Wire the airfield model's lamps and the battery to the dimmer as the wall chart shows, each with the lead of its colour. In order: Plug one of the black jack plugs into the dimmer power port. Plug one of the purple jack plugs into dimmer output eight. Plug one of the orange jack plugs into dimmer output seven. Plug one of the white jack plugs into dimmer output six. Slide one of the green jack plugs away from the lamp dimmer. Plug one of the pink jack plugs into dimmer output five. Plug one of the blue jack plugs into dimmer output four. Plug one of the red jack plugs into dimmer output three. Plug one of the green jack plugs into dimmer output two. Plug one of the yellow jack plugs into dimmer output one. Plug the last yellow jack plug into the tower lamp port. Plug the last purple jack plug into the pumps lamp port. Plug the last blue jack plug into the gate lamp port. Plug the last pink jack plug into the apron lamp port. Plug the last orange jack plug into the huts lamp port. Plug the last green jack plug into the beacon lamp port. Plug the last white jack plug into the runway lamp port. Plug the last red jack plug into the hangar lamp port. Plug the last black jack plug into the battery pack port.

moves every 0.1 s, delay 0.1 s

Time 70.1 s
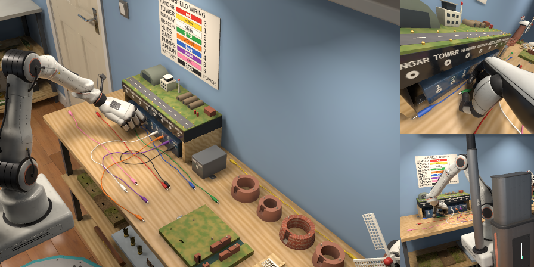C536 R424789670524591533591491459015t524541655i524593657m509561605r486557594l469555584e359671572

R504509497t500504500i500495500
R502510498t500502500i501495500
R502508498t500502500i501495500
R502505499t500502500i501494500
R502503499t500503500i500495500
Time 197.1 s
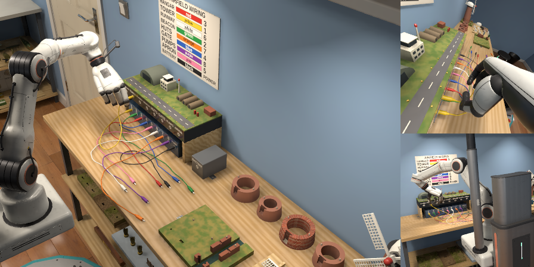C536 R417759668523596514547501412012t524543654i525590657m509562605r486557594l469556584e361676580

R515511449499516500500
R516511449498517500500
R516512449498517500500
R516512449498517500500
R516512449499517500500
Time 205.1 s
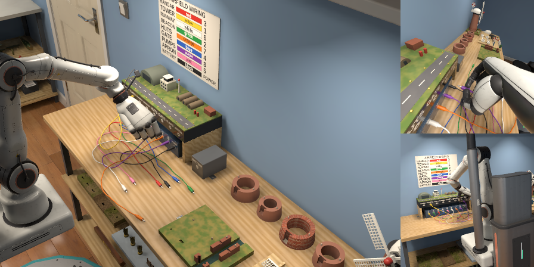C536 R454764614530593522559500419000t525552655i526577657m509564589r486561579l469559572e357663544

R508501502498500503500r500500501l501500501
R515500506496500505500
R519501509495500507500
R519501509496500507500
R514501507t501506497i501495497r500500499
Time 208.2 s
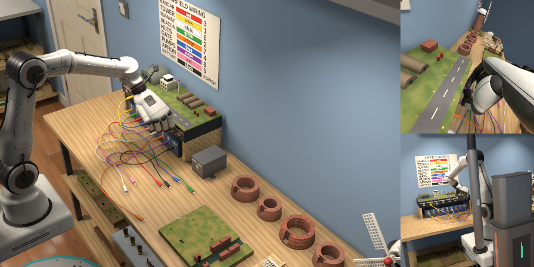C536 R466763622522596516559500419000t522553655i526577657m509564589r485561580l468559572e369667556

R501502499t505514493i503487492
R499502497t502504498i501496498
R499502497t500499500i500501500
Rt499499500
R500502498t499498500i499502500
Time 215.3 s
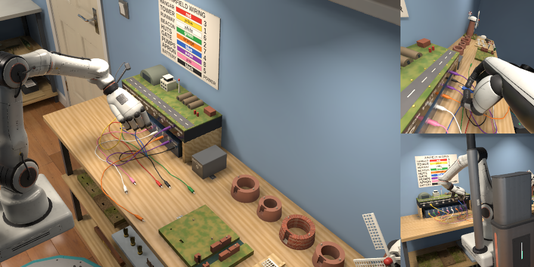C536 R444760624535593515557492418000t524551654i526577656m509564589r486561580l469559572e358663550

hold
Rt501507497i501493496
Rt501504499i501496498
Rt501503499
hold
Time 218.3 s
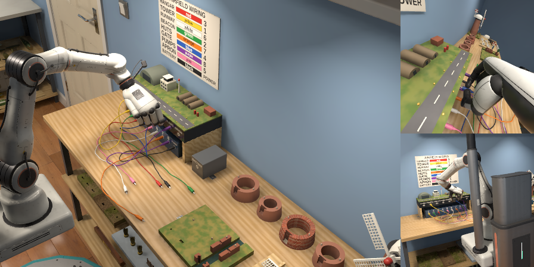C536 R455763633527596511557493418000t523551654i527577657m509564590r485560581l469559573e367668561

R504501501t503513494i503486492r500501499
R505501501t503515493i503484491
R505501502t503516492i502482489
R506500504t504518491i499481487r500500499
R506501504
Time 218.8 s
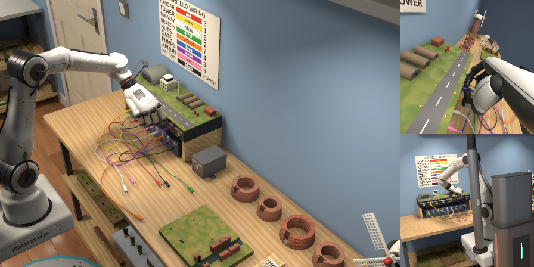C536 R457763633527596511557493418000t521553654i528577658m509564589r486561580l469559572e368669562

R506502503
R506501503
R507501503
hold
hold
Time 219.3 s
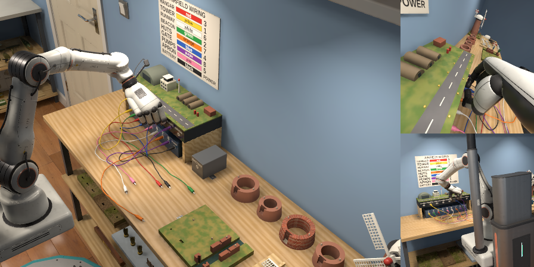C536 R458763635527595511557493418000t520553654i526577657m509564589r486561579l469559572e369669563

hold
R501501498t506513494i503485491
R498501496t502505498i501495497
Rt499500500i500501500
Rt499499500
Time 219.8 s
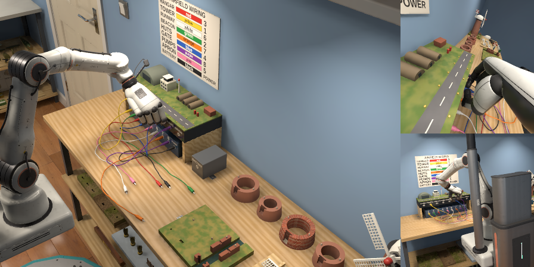C536 R458763634528595511558493419000t522552655i526577658m509564589r486561579l469559572e368669563

Rt499498500i500502500
Rt500497500i500502500
R501502498t500494500i499507500m500499502r500499502l500499502
Rt502491500i499511499m500499508r500500505
Rt503495500i499508499m500499508r500498505l501497507
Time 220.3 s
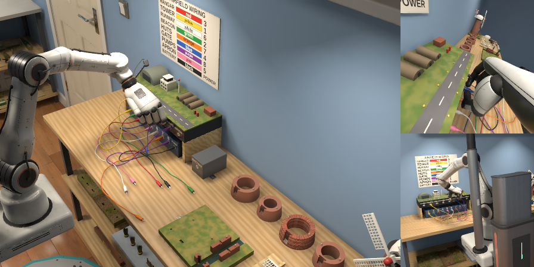C536 R457763634527596511558493419005t521547655i525584658m509563591r486560581l469559573e368669563

R500501498m500500509r500497509l501498504
Rm500500508l502497505
Rm500500506r499501505l501498504
Rr500500503
Rm500500502r500500503l500500502
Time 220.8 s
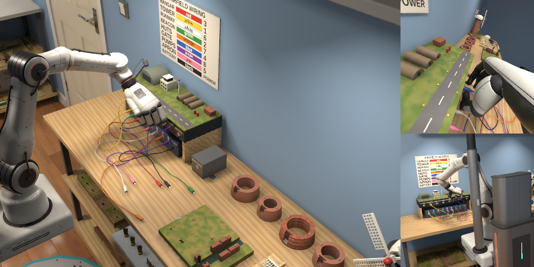C536 R457763634527595511558493419011t524543655i525590657m509562604r486558591l470554581e368669563

R498498496500501500500r500499502l500501502
R493493491500502500500t501500500
R489488487500505500500l500501502
R487487484500511500500
R487487480500515501500
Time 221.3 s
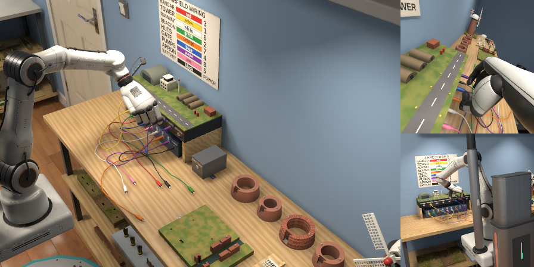C536 R453759631529595510552493415011t524543655i525590657m509562605r486557594l469555584e366668560

R489488476500517501500
R490488473500518501500
R491491471500518501500
R492493470500518501500
R493496469500518501500
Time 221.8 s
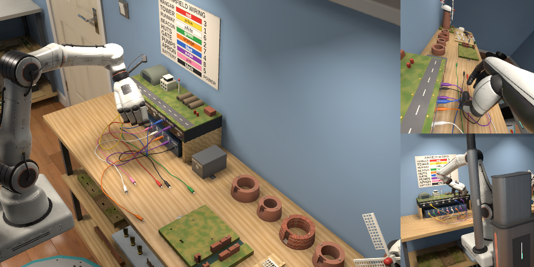C536 R446752617531595502523495403011t525543655i525590657m509562605r486557594l469556585e364666557

R493498469500518501500
R493500469500518501500
R492503469499518501500
R492508470499518501500
R493513472500518500500
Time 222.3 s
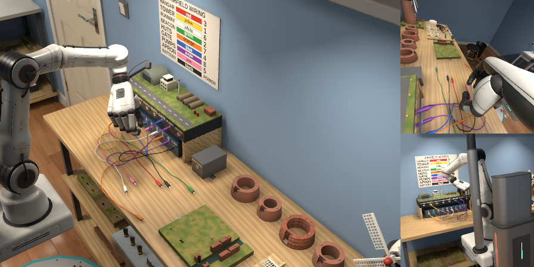C536 R441751601530595494490497401011t525543655i525590657m509562605r486557594l469556585e364665553

R494519473500518500500
R495523476500518501500
R496526480500518501500
R496527483500518501500
R497529485500518500500
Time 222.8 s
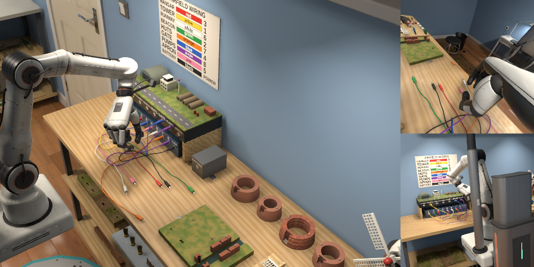C536 R437760590527595486460498408011t525543655i525590657m509562605r486557594l469556585e368666553

R497529486500517500500
R497530486500517500500
R497529488501517500500
R498530488501517500500
R498528489501516500500
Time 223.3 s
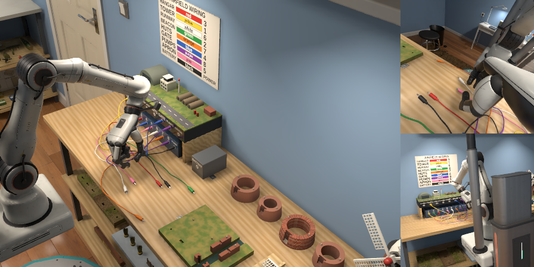C536 R435777582522595477429499429011t525543655i525590657m509562605r486557594l469556585e376670557

R499524492501514500500
R500520495501510500500
R500517498501506500500
R500512499501503500500
hold
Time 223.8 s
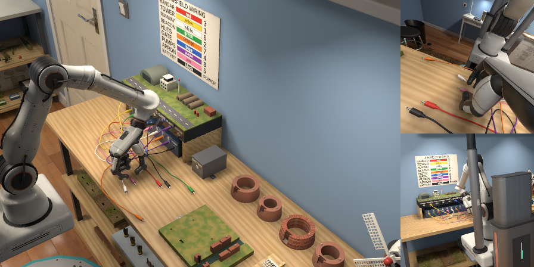C536 R434789579517595473416499445011t525543655i525590657m509562605r486557594l469556585e384674560

R501501499
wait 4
R501501500
hold
R501501500
hold
hold
R501504497501499501500t500503500i500497500
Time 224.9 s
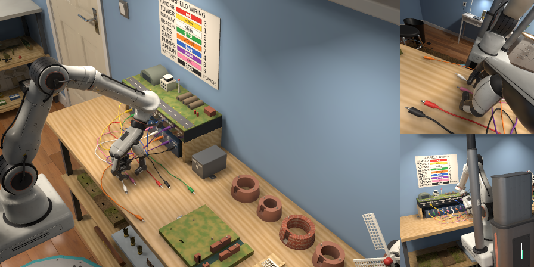C536 R434789579517595474416500445011t525543655i525590657m509562605r486557594l469556585e385674560

R500507496502497501500t500505500i501495500
R500510497i501495500
R500511499t500503500i501495500
R501510499t500502500i500495500
R501506499t500502500i500495500
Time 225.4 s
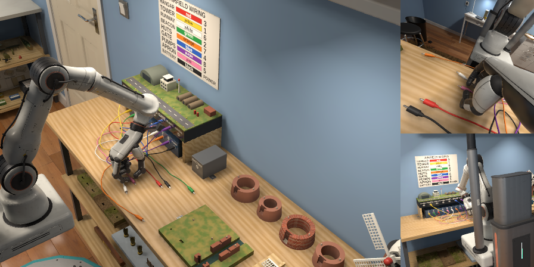C536 R433793578517596476418500443004t525548655i526584657m509562605r486557594l469556585e385674560

Rt499503500i500495500
Rt500504500i501495500
Rt500499500i500499500
Rt501505498i501494497m499500499r500500499l501500499
Rt501510495i502489494m500499495r500500496l501501496
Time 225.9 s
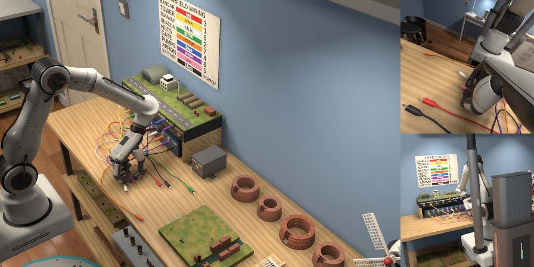C536 R433794578517596476418500443000t524551655i526579658m509562605r486557594l469556585e386674560

Rt502515493i503486492
Rm500500495r500500496l501501496
R501498499t501513495i501488494m500500495r500500496l501501497
R501493499t501512495i500489494m500500496r500501496l501501497
R501490499500498500500t501511495i501490495m500500496r500501496l500501497
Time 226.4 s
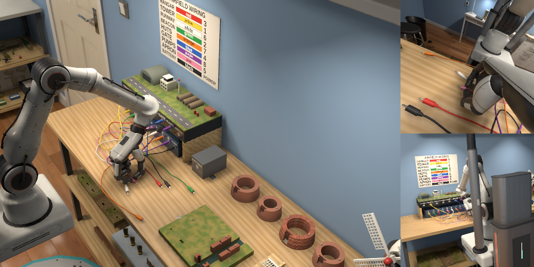C536 R433793578517596476418500443000t525552655i527577656m509562598r486557588l470557579e385674560

R501490499500495500500m500500496r500501496l500501497
R501491500500491500500t501510495m500500496r500501496l500501497
R502491501500487499500i502491495m500501496r500501496l500501497
R503491501500485499500l500501497
R504491501500483499500m500502498r499502498
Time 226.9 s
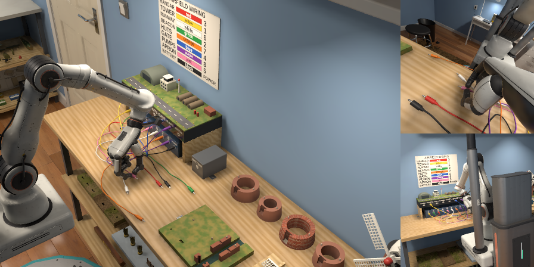C536 R434788578519596478424500435000t524552655i526577657m509562592r486559582l469559575e380671558

R505491502500482499500m500502498
R505492502500483499500t501509496r499502499
R506492503500483498500
R506493503500483498500
R506493503500482499500
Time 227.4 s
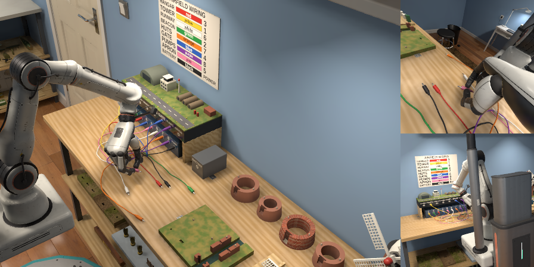C536 R437782581528595487452502412000t524552655i527577657m509564589r485561580l469560572e371667554

R507493503500482499500
R507493503500483499500
R508493503501483499500
R509494503501482499500
R508494503501482499500
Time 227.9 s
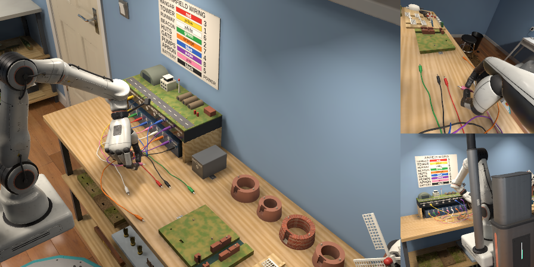C536 R440777584533594498485503401000t524552655i527577657m509564589r485561580l469560572e363664548

R508494504501483499500
R509494504501483499500
R509495503501483499500
R509494503501482499500
R510494503501482499500
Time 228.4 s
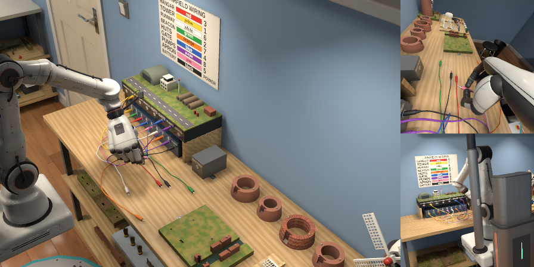C536 R444773587533594511518505402000t524552655i527577657m509564589r485561580l469560572e356662540

R510495503501483499500
R510495504502483499500
R510495504502482500500
R514492507501485500500
R520487512501490500500
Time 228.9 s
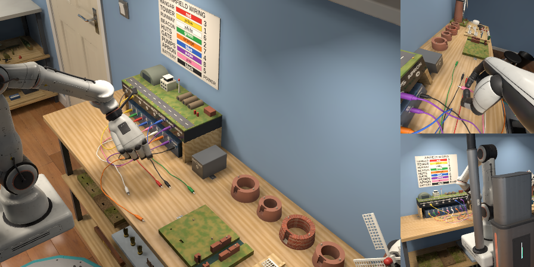C536 R448769590529593524551506414000t524552655i527577657m509564589r485561580l469560572e348661533

R525485518501494500500
R527487520
R523493517
R517503513
R510507507500500500500
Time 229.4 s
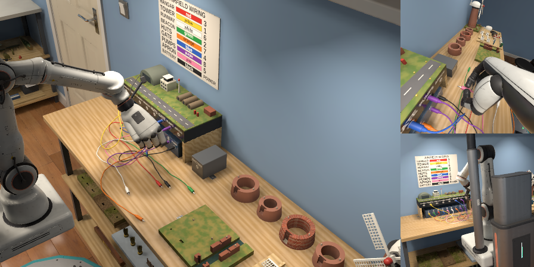C536 R460762600526593527559507420000t524552655i527577657m509564589r485561580l469560572e353662537

R505505502
hold
hold
hold
hold
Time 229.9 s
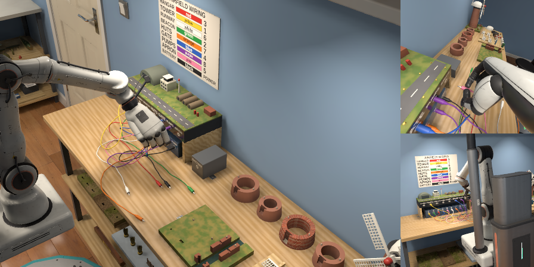C536 R463763602527593527559507420000t524552655i527577657m509564589r485561580l469560572e356662540

hold
R502503498
hold
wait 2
R506502503499502503500
R513501508497503505500
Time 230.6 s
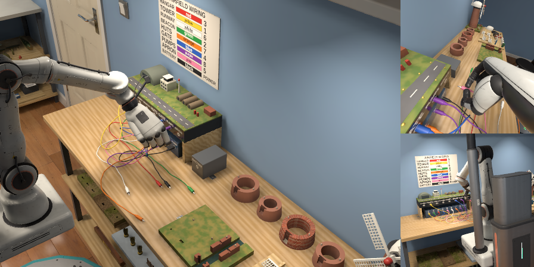C536 R463763601527592527559507420000t524552655i527577657m509564589r485561580l469560572e356662540

R518501511495504506500
R518501512495504506500
R514502509498503504500
R509502505
R505502502
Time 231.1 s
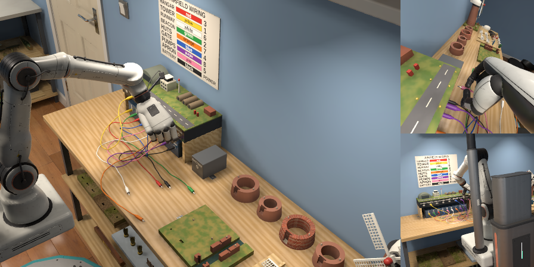C536 R470763606520596520553506416000t524552655i527577657m509564589r485561580l469560572e368665549

R504501501
R504502501t502509495
R503502500
hold
hold
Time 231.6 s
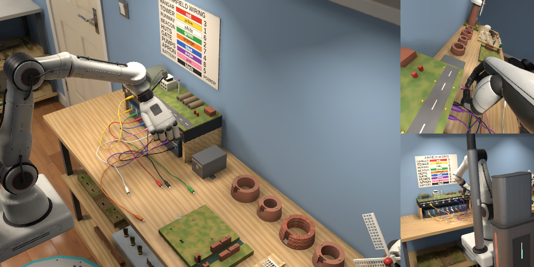C536 R472763608520596520553507415000t524552655i527577657m509564589r485561580l469560572e369666551

R503501500t502514493i502487492m500499501l500499501
R504501501t503519490i503483489
R504501501i504482489l501500500
R504501501t504520490
R504501501
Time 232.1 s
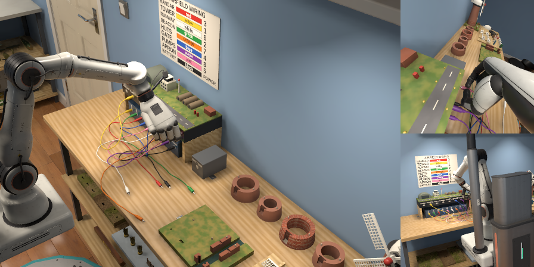C536 R472763608520596520553507415000t524552654i527577657m509563589r485561580l468559573e370666551

R504501501
R505501502
R506501503
R507501504
R507501504
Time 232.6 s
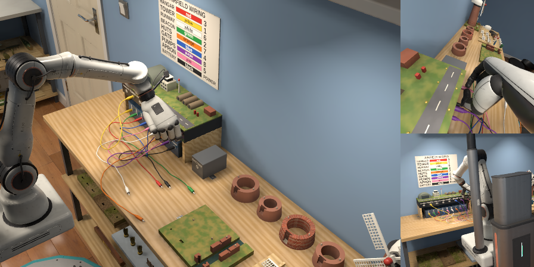C536 R473763609520596520553507415000t523552655i526577657m509563590r485561580l469559572e371666552

R508501504
hold
R506501503
hold
hold
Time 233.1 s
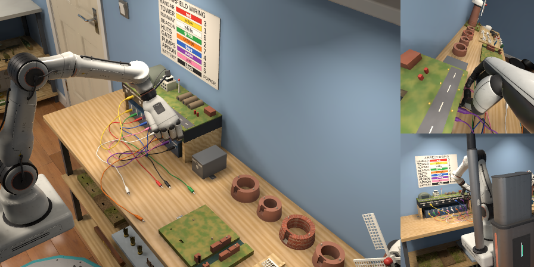C536 R475763610520596520552507415000t522553654i526577657m509563590r485561580l469559572e372667553

R501501499t503510496i502490495
R498501497t499500500i500499500l500500501
R498501497t500499500i500501500l500500501
R498502498499500501500t500498499i500502499l501500500
Rt500498499i500502499l501500500
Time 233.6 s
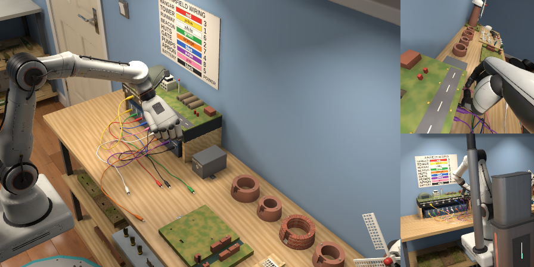C536 R474763610520596520553507415000t523552655i526578658m509563590r485561580l468559573e371666552

Rt500497500i500503500
R501502498t500492501i498510500m500499506r500497504l501498503
Rt501493500i498511499m500498510r500498504l500499505
Rt501496500i499507499m500498510r500498509l500498504
R501501498t501499500i500501500m499500508r500499507l502496505
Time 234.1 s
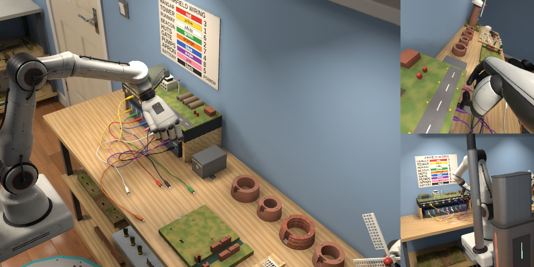C536 R474763609520596519553506415011t523544655i525590656m509561598r485559584l469558576e371667552

Rm499501506r500500505l502497505
Rm500500503r500500503
Rm500500502r500500503l500500502
Rl500500502
R497498496r500499502l500501502
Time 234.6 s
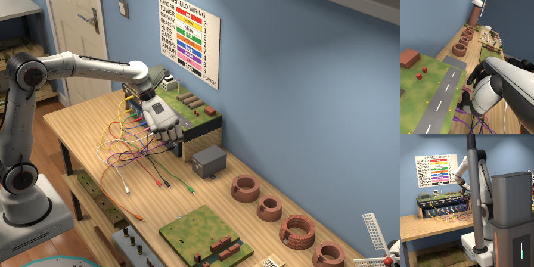C536 R474763609520596519553506415011t524543655i525590657m509561605r486558592l470554582e371666552

R490493490
R485491481l501501501
R483495470
R484503462500502501500
R486509460500506501500
